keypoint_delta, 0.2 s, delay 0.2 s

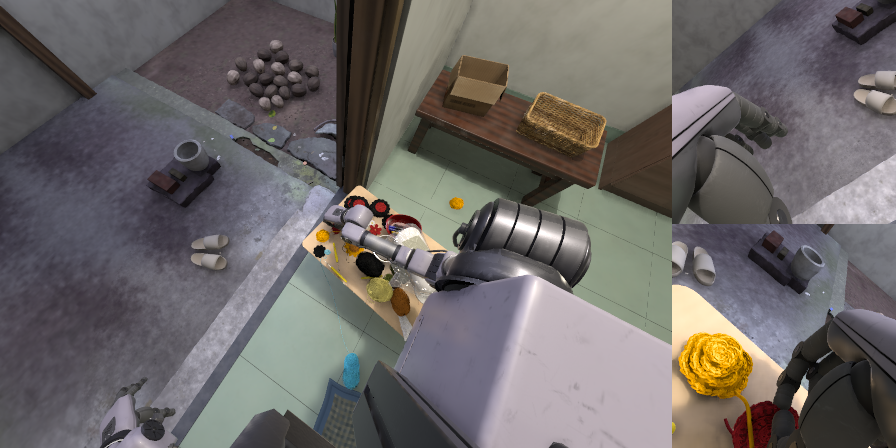R -12 909 346, 0 100 0, -84 0 55, 0, tips 15 34 108, 21 47 108, 5 44 67, -12 41 59, -27 39 54. L -480 720 -216, 0 100 0, 85 0 -52, 96, tips 15 12 123, 26 -105 124, 5 -106 125, -16 -106 122, -40 -102 103. Camera 936, 0 93 36, 100 0 0

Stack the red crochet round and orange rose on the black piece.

R497463497500501499500501499t501505499i500497498m500500500r500500500l500500500 L500500500500500500500500500
